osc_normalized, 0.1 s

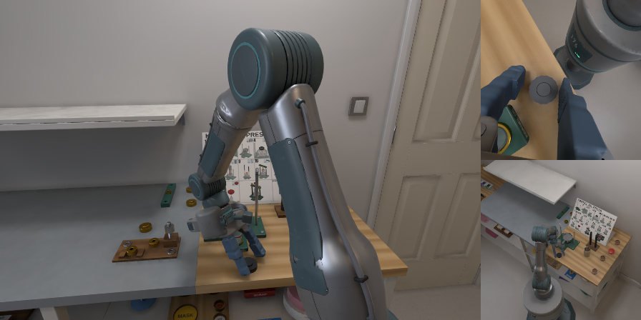R 336 112 18, -34 -37 -86, -72 70 -1, 60. Base. Camera -180 167 515, 93 -8 -35, -9 -100 -1

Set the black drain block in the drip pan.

[0.002, -0.002, 0.002, 0.000, 0.000, 0.000, 0.11, 0.000, 0.000, 0.000]
